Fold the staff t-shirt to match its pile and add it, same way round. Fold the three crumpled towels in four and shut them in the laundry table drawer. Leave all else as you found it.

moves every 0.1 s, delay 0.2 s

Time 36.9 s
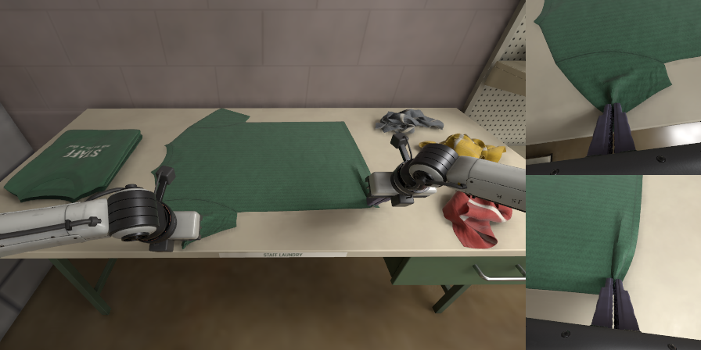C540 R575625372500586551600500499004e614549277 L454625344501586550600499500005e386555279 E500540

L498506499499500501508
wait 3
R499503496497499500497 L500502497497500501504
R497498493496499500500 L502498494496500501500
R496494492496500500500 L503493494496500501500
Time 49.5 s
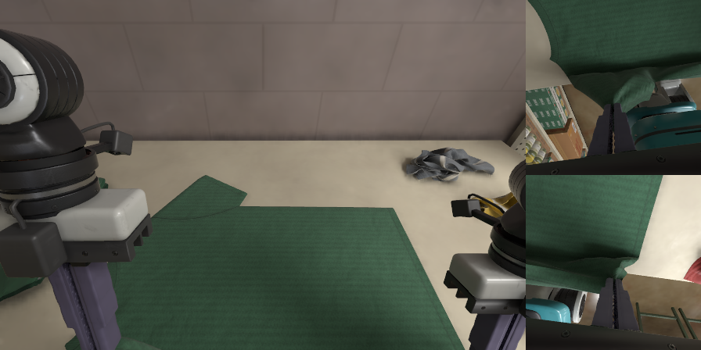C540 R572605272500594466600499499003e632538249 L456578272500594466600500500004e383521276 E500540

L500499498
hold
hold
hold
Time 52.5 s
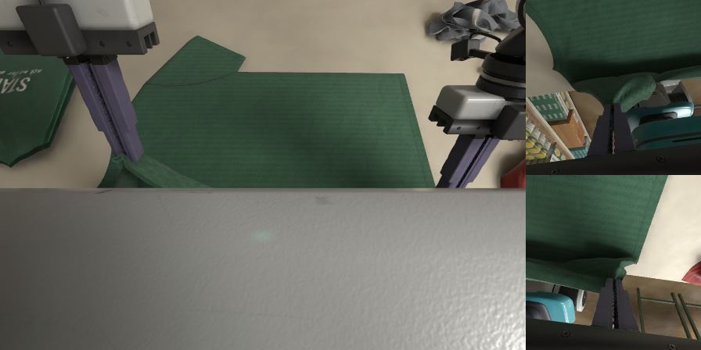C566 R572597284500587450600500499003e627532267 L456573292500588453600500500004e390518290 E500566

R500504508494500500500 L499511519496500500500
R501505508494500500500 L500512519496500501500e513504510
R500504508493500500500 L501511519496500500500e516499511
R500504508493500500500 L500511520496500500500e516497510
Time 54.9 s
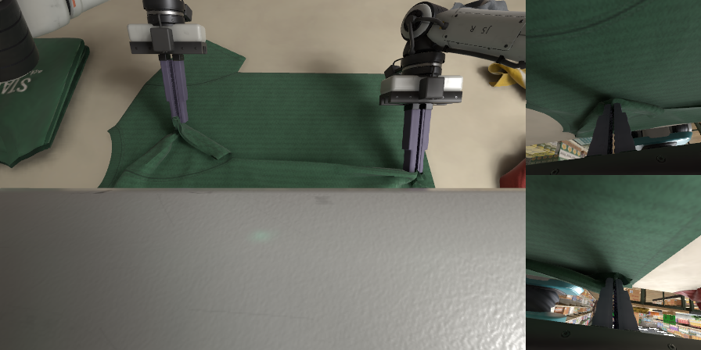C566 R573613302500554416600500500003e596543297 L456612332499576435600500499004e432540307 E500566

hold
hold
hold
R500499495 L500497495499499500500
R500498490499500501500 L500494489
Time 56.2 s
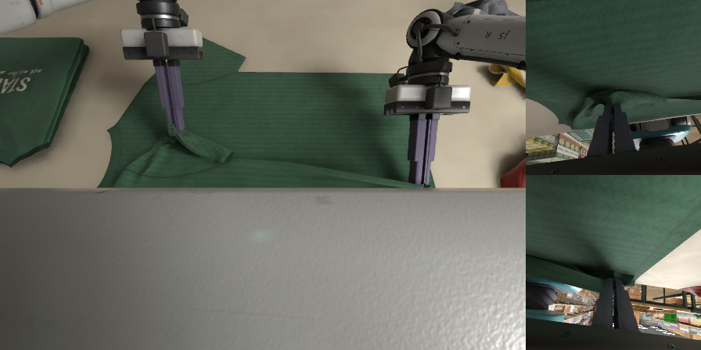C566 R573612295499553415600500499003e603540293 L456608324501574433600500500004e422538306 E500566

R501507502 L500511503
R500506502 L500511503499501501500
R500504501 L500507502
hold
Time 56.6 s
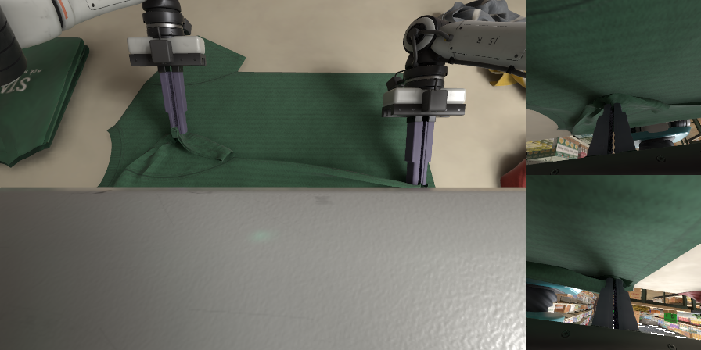C566 R574615296499552415600500499003e600543294 L456613325501572431600499500004e428542306 E500566

hold
hold
R500500504501500500500 L500499506501500500500
R500499507 L500498512502500500500
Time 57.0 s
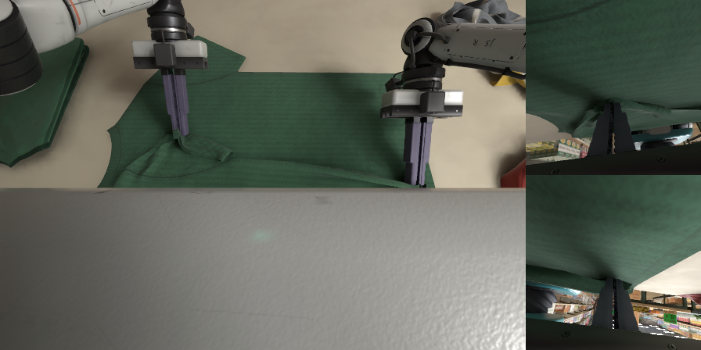C566 R574615296499552415600500499003e600543294 L456614326499572431600500499004e429542306 E500566

R500499508 L500498514503500500500
R500499508 L500499513503500500500
R500499508501500500500 L500498513503500500500
R500500507 L500498512503500500500
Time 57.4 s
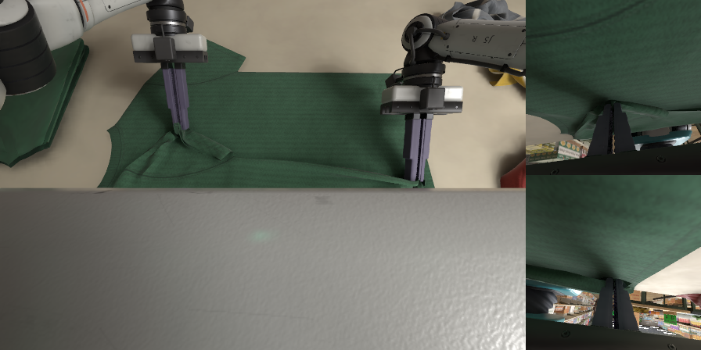C566 R574615299499553415600501499003e598543295 L456613330500574433600500500004e434543307 E500566

R500500504 L500499508
hold
hold
hold
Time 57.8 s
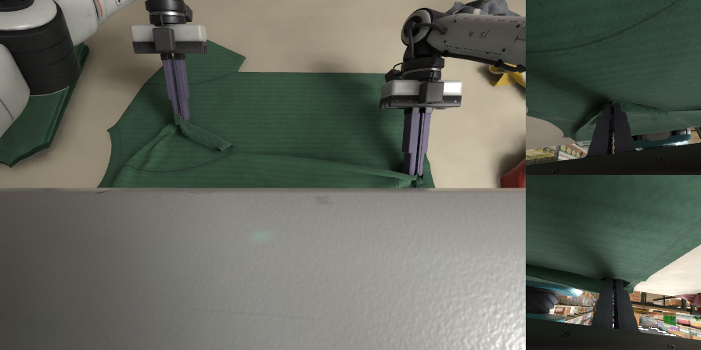C566 R574615301499553416600500499003e597543296 L456613335500576435600500500004e440543307 E500566

hold
hold
R500500501500500499537 L500500500500500500536
hold
hold
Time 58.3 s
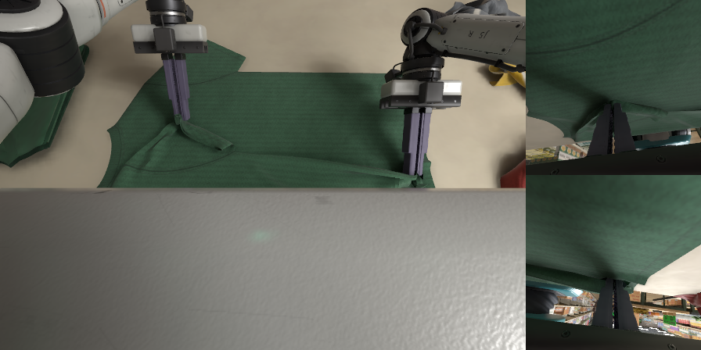C566 R574615301499553416600500499003e597543296 L456613334500576435600500500004e440543307 E500566

R500500500499500500500
hold
R500500501500500500500 L499500501501500500500
R500498507503500500500 L499499506504500500500
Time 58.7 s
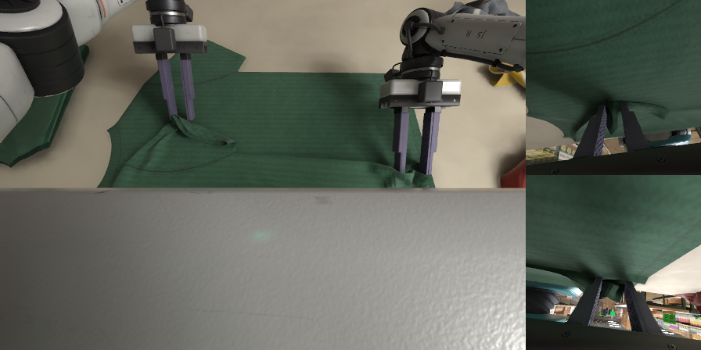C566 R574615302500553415600500499040e596544296 L456613334500576435600500500040e440543307 E500566

R500496514506500500500 L500497511507500500500
R500495516507500500500 L500497512508500500500
R500494518508500500500 L500496513508500500500e488485501
R500490522510500500500 L500492517510500500500
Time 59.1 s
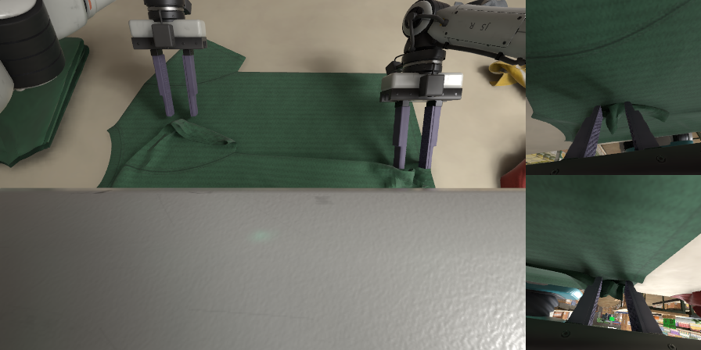C566 R574613306500558418600500499040e596542297 L456612338500581441600500500040e436541307 E500566

R500484526513500500500 L500488520513500500500
R500481528514500500500e505477500 L500486521514500500500
R500481529515500500500e505475499 L500485521514500500500
R500482529515500500500 L500485521513500500500
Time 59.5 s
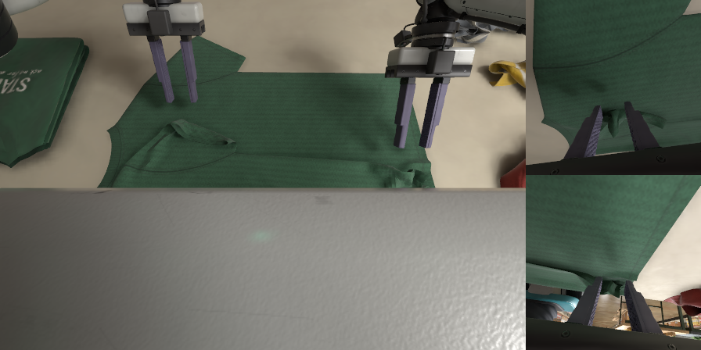C566 R574607318500572431600500499040e597533297 L456607347500591458600500499040e427531307 E500566

R500483527513500500500 L500486520512500500500
R500489517508500500500 L501492512508500500500
hold
hold
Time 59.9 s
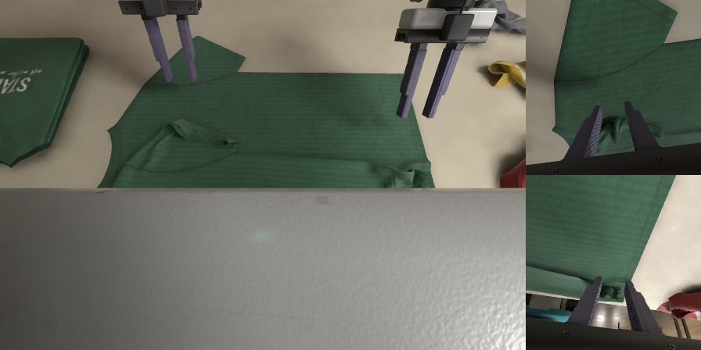C566 R574600328500584446600500499040e599526296 L456602354500597474600500499040e422525306 E500566

hold
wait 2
L499501500
hold
hold
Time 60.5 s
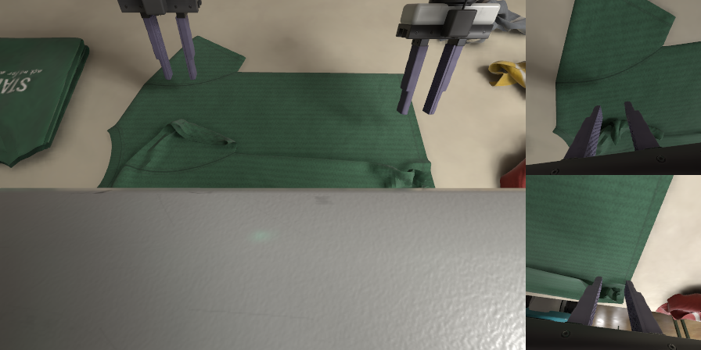C566 R574600328500584446600500499040e599526296 L456602354500597474600500499040e421525306 E500566

hold
R501500514505500500495 L500500514506500500495
R502500527510500500500 L501499529513500500500
R503499532512500500500 L501499535516500500500
R503499531512500500500 L501499534516500500495e497495499
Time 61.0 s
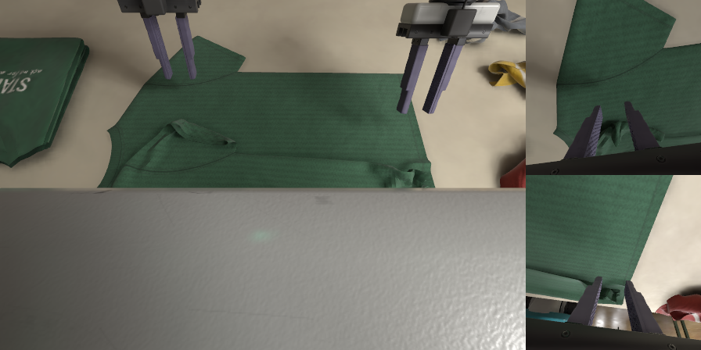C566 R574600332500587450600500499040e598526297 L456602359500598480600500499039e421524306 E500566

R503499532512499500495 L501498534516500499500e498493500
R503499532513499500500 L501498534515500499500
R503499532513500500500 L501498534515500500500
R503500531512500500500 L502499534516500500500
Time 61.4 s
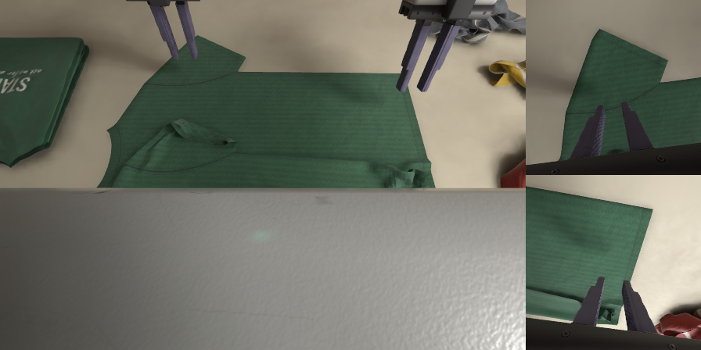C566 R576599346500594466600500500031e596524298 L456601374500600504600500499030e421522306 E500566

R502507527511500500500 L502505530514500500500
R502515524511500500500 L500512527511500500500
R502519522511500501500 L500515526510500500500
R502518522511500500500 L501514525510500500500
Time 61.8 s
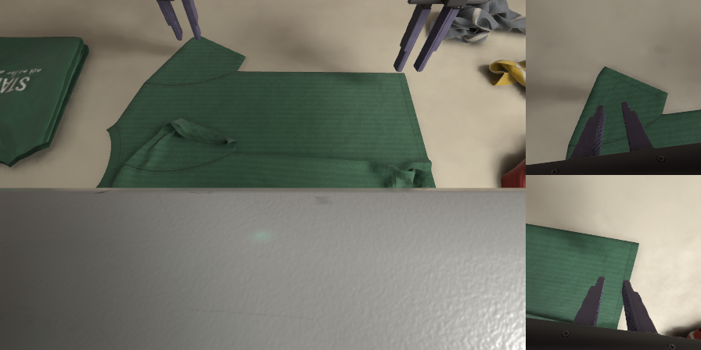C566 R577600358500598481600500500031e595524298 L457601386500597523600500499030e421523306 E500566

R502518522511500500500 L501514525510500500500
R502516520511500500500e504503499 L500513524510500500500
R501510512 L500508514506500500500
R500503504
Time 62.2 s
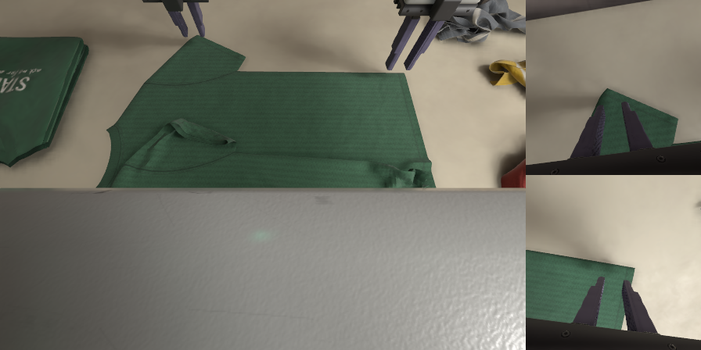C566 R578609369500600499600500500031e597528298 L457609399501592538600500499030e425530307 E500566

R500500500501500500500 L499500501501500500500
hold
R501500500
hold
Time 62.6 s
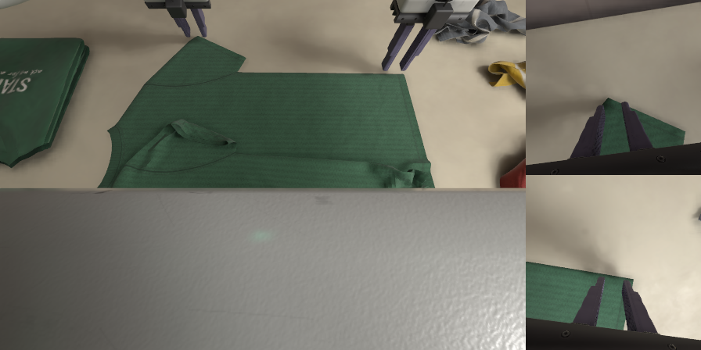C566 R578611370500600504600500500031e597528297 L457611401501591542600500499030e425531307 E500566

hold
L501499500
hold
hold
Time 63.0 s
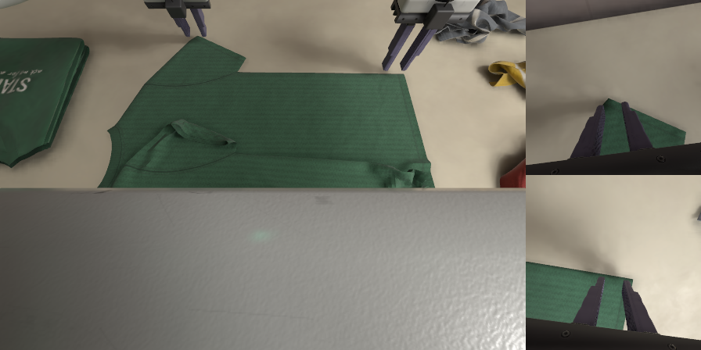C566 R578612371500600504600500500031e597528297 L457611401501591542600500499030e425531307 E500566

hold
R502506500 L499506502
R505511499 L498511504
R507513499 L498513504
R507512500 L498512503
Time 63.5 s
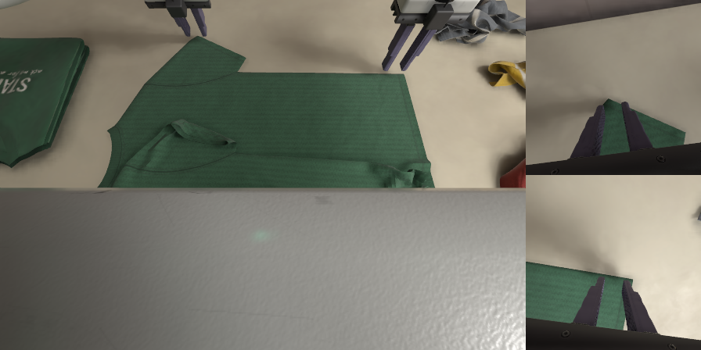C566 R579613370500600503600500500031e597530297 L457612402501591542600500499030e427533307 E500566

L499507502
R501502500
L500500500
R500500500
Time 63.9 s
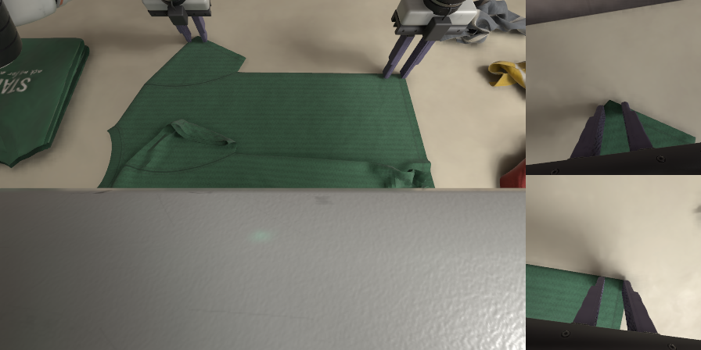C566 R581617370500600503600500500031e598531297 L457616403501591542600500499030e428536307 E500566

hold
R500501500 L500501501
R500502500 L500502501
R500503500 L500503501
R500503500 L500503502
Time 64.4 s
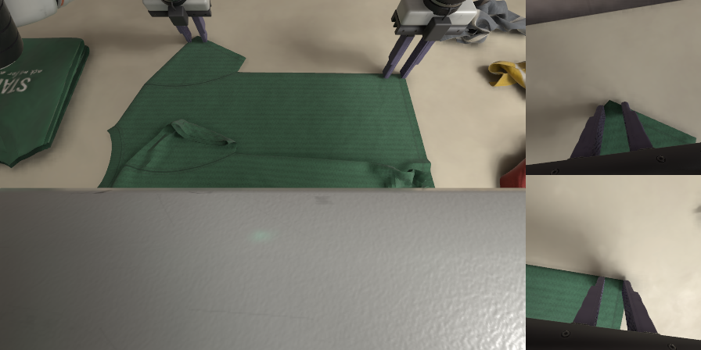C566 R581618370500600504600500500031e598531297 L456616403501591542600500499030e429536307 E500566

R500502500
R500502500 L500503501
L500504501
hold
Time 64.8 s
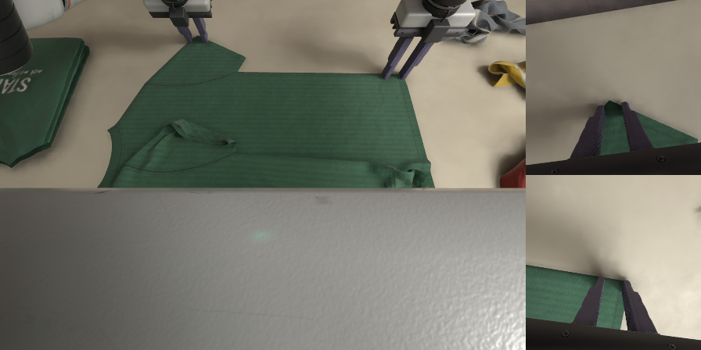C566 R581618370500600504600500500031e597532297 L457617404501591542600500499030e430537307 E500566

hold
L500503500
hold
R500502500500501500497 L500503500500500500497
hold
R500503500
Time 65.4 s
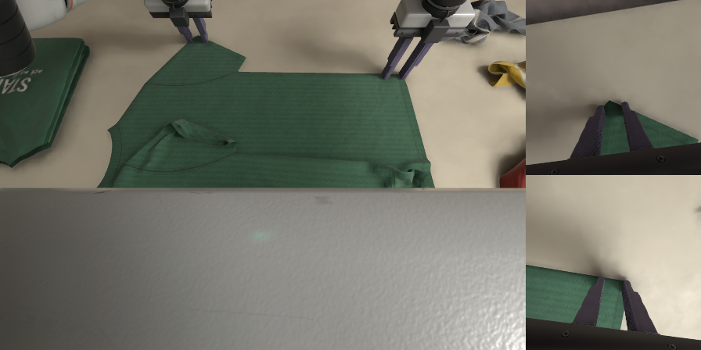C566 R581618370500600504600500499031e597532297 L457617404501591542600500499030e430537308 E500566

R500503501499500500497
L500504500500499500497
R499502500500499500497
L499504500499500500497
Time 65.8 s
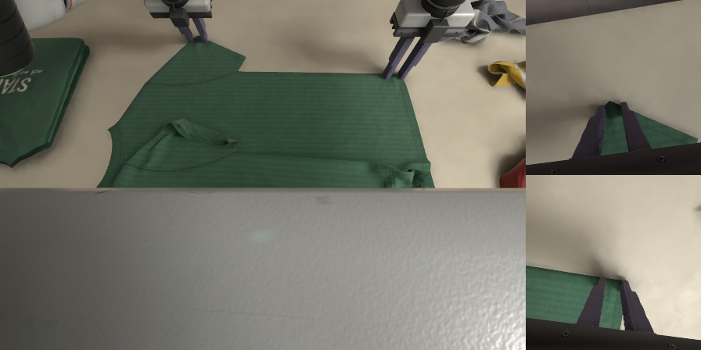C566 R581618371500600503600500499026e597532298 L457617404501590543600500499025e430537308 E500566

R500503500500500501497
L499504500500500501497
R500503500500500500497
L500504500499500500497
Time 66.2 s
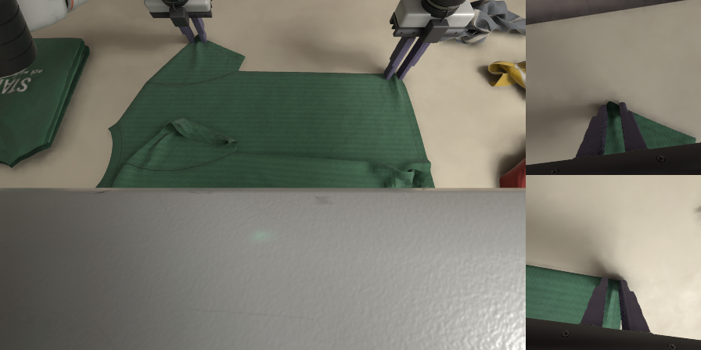C566 R581618371500600503600500499020e597532298 L457617404500590543600500500019e431537308 E500566

R500503500500500500497
L500505500500500500497
R500504500500500500497
L499505500499500500497
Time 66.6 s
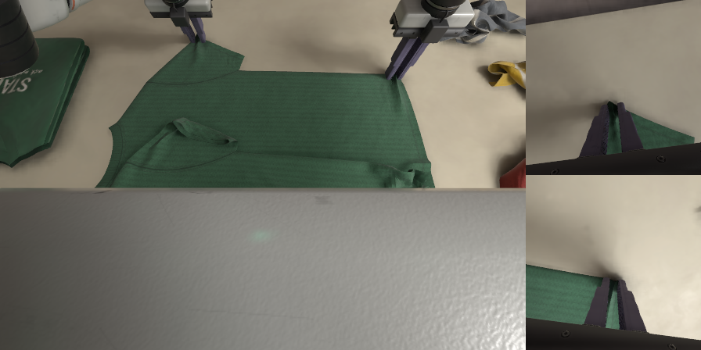C566 R581618371500600504600500499015e597532298 L457617404501590543600500500013e431538308 E500566

R500503500499500500497
L499504500500500501497
R500504500500500500497 L499505500
L499505500499500500497
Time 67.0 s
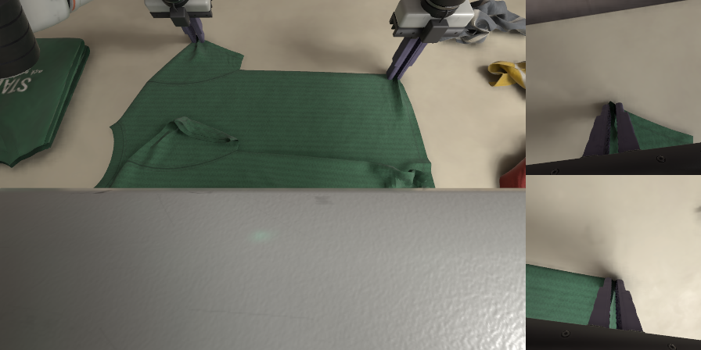C566 R581618371500600503600500499008e597532298 L457617404500590543600500500006e431538308 E500566

R500503500
hold
hold
R500503500500500501507
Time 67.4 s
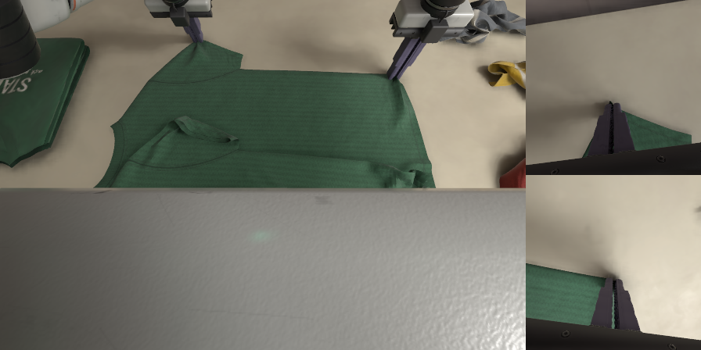C566 R581618371501600504600499499005e597532298 L457617405501591542600499499003e431538308 E500566

L499506500500500501507
hold
L499505499
hold
R500504500 L499506500499500500507
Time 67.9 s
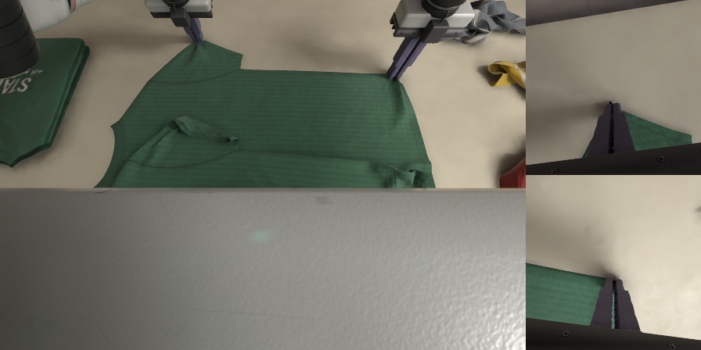C566 R581618371500600504600500499005e597532298 L457617405500590543600500499003e431538308 E500566

hold
R500503500
hold
hold
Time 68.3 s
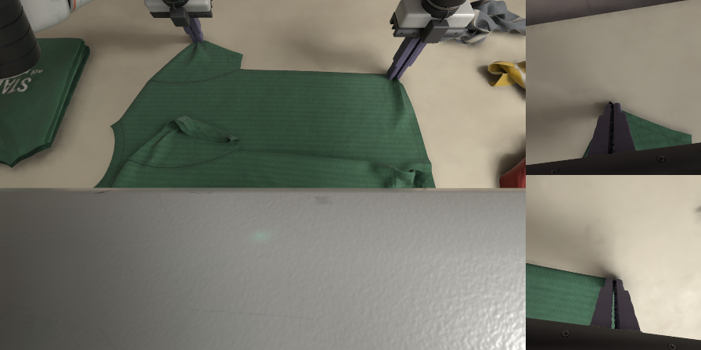C566 R581618371500600504600500499005e597532298 L457617405501590543600500499003e431538308 E500566

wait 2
R500499499502500500500 L500494496501500500500
R499494498504500500500 L501483493503500500500
R499490496506500500500 L501475493504500500500
R498488496506500500500 L502474492503500500500
R498489497506500500500 L502475491503500500500
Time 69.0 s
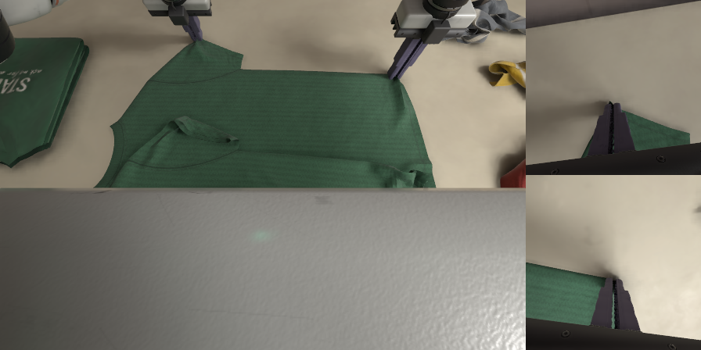C566 R580617370500600508600500499005e603529294 L457612402501589545600500499003e423532306 E500566

R499490497505500500500 L502475491503500500500
R499490496506500500500 L501477490503500500500e486480495
R500491495506500500500 L500479489503500500500
R500493495506500500500 L500480487503500500500
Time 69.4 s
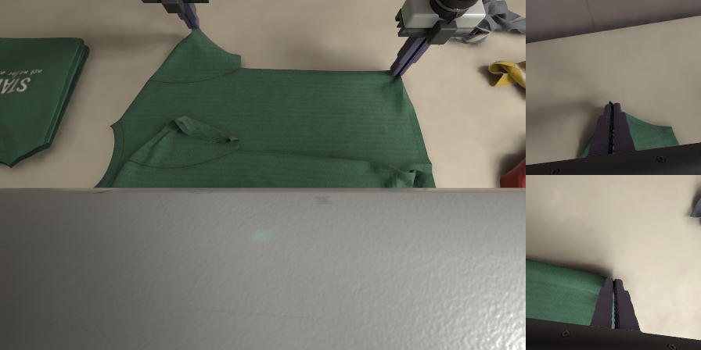C566 R580612368501598517600500499005e609526289 L458601399500586550600500499003e415523304 E500566

R500493495507500500500 L500480487503500500500
R500493495507500500500 L501480487503500500500
R500492495506500501500 L501480487503500500500
R500492495506500501500 L500481488503500500500
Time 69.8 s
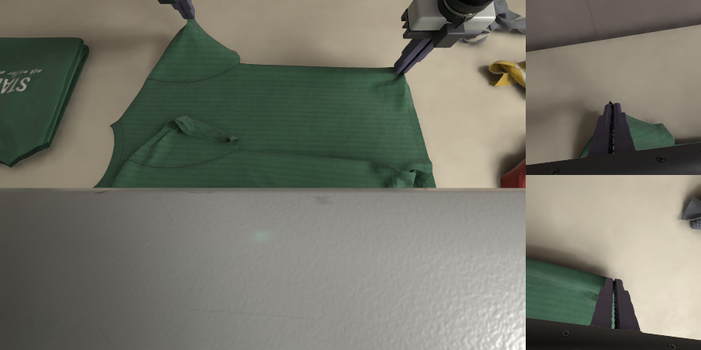C566 R580608366501596528600499499005e615524283 L458592393500584555600500499003e409516301 E500566

R500493495507500500500 L500481487503500500500e490486492
R500493494508500500500 L500482482504500501500e489484490
R500493492508500500500 L500483477504500501500
R500494490509500500500 L500484475504500500500
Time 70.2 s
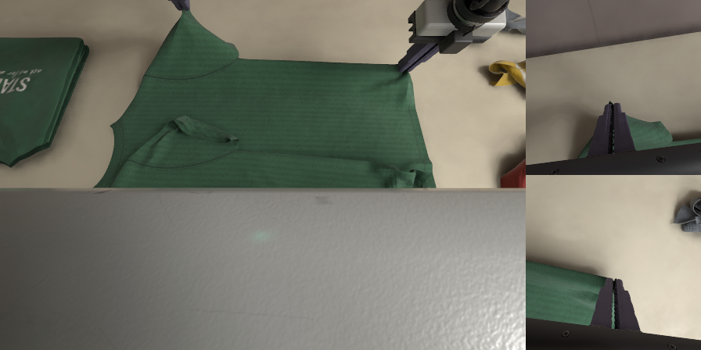C566 R580605364500593538600500499005e620523277 L458583387500581559600500499003e403510297 E500566

R500494490509500500500 L500484476504500500500
R500494491509500500500 L500484476504500500500
R500494491509500500500 L500484476504500500500
R500496490508500500500 L500489474504500500500e489493489
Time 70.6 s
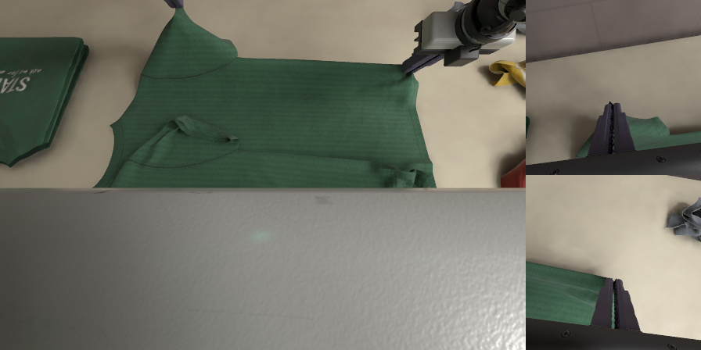C566 R580602360501587550600500499005e626524269 L458576376500576565600500499003e396506291 E500566

R500497490508500500500 L500493473504500500500e491494490
R500498490508500500500 L500495473504499500500e491496491
R500498489508500500500 L500495472504500500500e491498491
R500498489508500500500 L500495472504500500500e491498491
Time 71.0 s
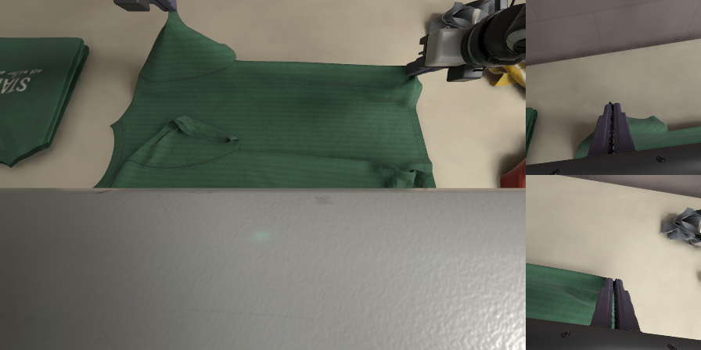C566 R579600355501579561600500499005e630526261 L458571364500572570600500499003e391504287 E500566

R500498490508500500500 L500495474504500500500e494498493
R500498494505500500500 L500497485
hold
L500501500
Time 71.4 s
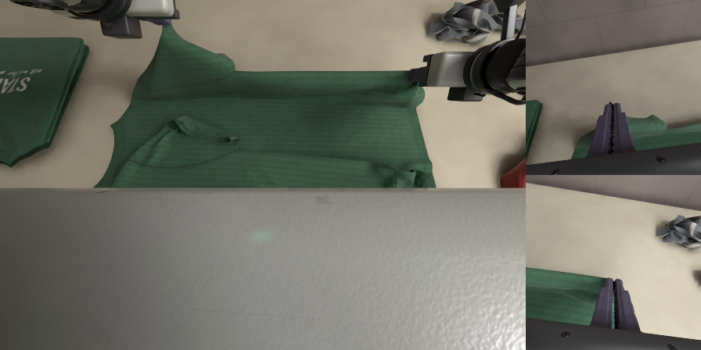C566 R579599351501572569600500499005e632528256 L458569354501567574600500499003e388503284 E500566

hold
hold
hold
hold
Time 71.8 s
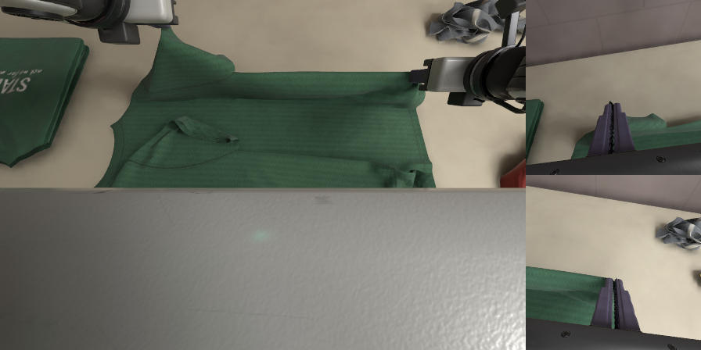C566 R579599351501571570600500499005e632529255 L458569352500567574600500499003e388503283 E500566

R500500502 L500500502 B499500500
R500500503 L500500504 B497500500
R500500505 L500500505 B495500500
R500500507 L500500506 B493500500
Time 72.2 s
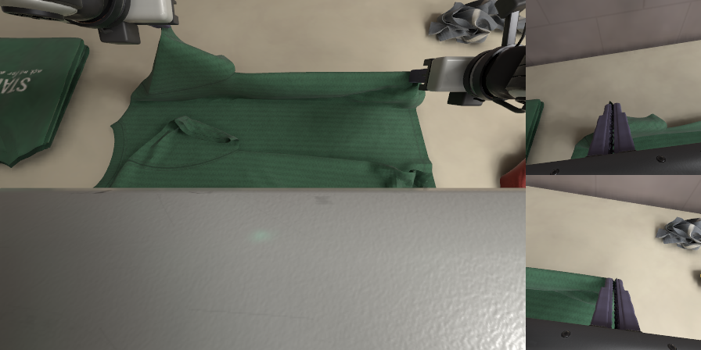C566 R579599351501571570600500499005e632529256 L458569353500567574600500499003e388503283 E500566

R500500509 L500500509 B491500500
R500500510 L500500511 B489500500
R500500512 L500500512 B488500500
R500500513 L500500513 B487500500
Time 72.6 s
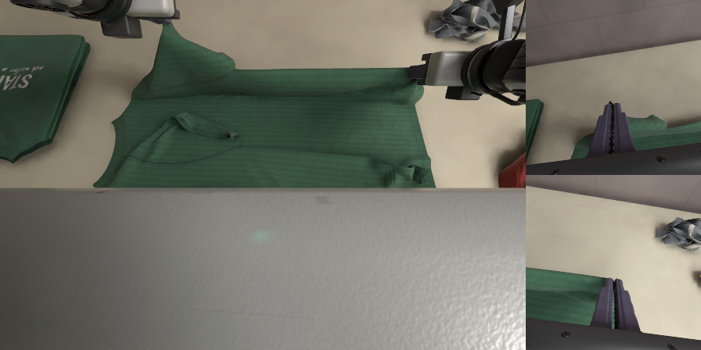C566 R579599354501571570600500499005e631528258 L458569356500567574600500499003e389503284 E500566

R500500514e495496510 L500500514 B486500500
R500500515e494495512 L500499515 B485500499
R500499516 L500499515 B485500499
R500499516 L500500516 B484500500
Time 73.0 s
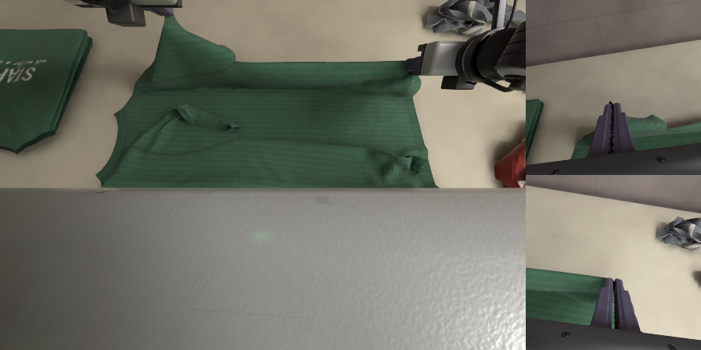C566 R579599361501571570600500499005e629527262 L458569363500567574600500499003e390504285 E500566

R500500515 L500500516 B485500500
R500500514 L500500514 B485500500
R500500514 L500500514e506497503 B486500500
R500500513 L500500513e506498503 B487500500
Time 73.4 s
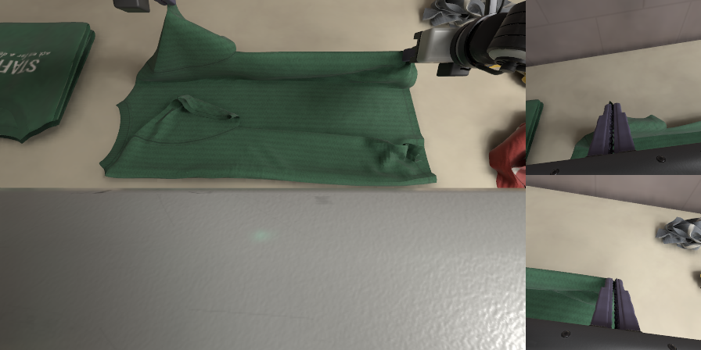C566 R579599367501571570600500499005e626527267 L458569370500567574600500499003e392505288 E500566

R500499512 L500499511 B489500500
R500500510 L500500510 B490500500
R500500508 L500500509 B491500500
R501500506 L500500506 B493500500
